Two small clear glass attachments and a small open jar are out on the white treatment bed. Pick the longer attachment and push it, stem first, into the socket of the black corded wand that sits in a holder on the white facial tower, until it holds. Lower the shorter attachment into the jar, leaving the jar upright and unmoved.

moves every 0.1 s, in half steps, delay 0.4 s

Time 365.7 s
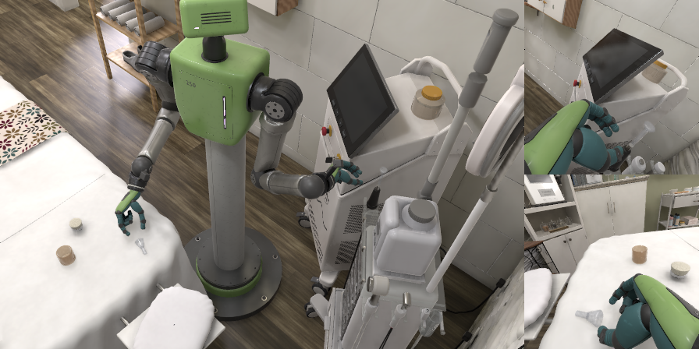C547 R403839492536573442415500447022t515521624i515573625m506544573r490540565l479539559e423797616 L589775505587548507508500400022t515472625i523435625m506435626r490460566l479461559e514805532

R504510493e490502494
hold
hold
hold
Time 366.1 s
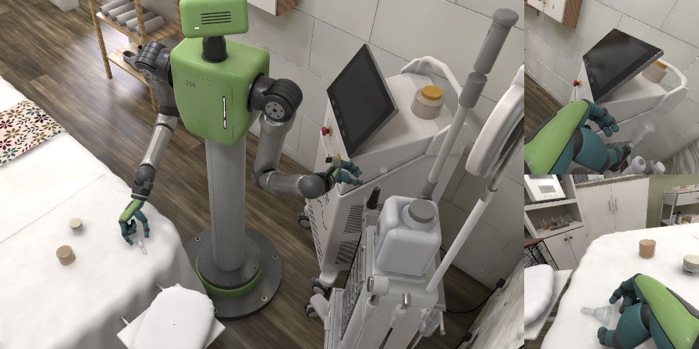C547 R406844488536573442415500447026t515518624i515575625m506544574r490540566l479539559e420798613 L589775505587548507508500400022t515472625i523435625m506435626r490460566l479461559e514805532

R501498503t500504500i499496500
hold
Rt500504500i500496500
Rt500503500i500496500
Rt500503500i500496500
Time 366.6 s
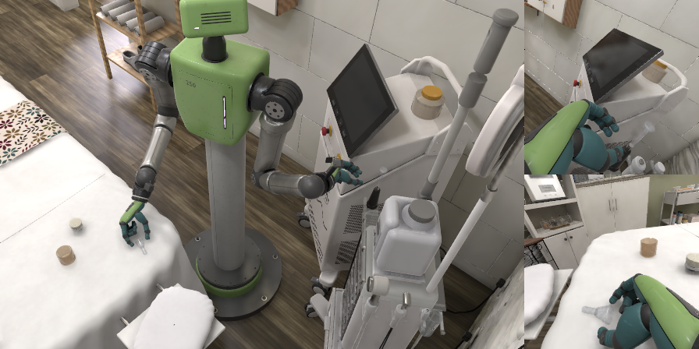C547 R406844488536573442415500447025t515519624i515575625m506544574r490540566l479539559e420798613 L589775505587548507508500400022t515472625i523435625m506435626r490460566l479461559e514805532

Rt500503500i500496500
Rt500503500i500496500
R500498500t500503500i500498500
R500492500i500497499m500500499
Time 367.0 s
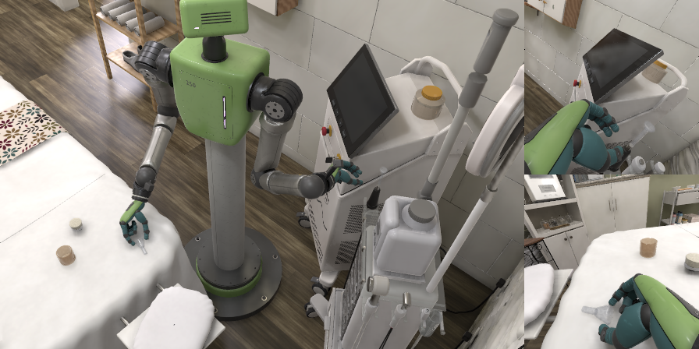C547 R406844488536573442415500447019t515523624i515571625m506543574r490540566l479539559e420798613 L589775505587548507508500400022t515472625i523435625m506435626r490460566l479461559e514805532

R499482502t501506498i501493498m500500497r500500497l500500498
R497470501503498502500t501507498i501492498l501500497
R495464497509494505500t501508498i501492498m500500497r500500497
R491458492515490511500m500500497r500500497l501501497
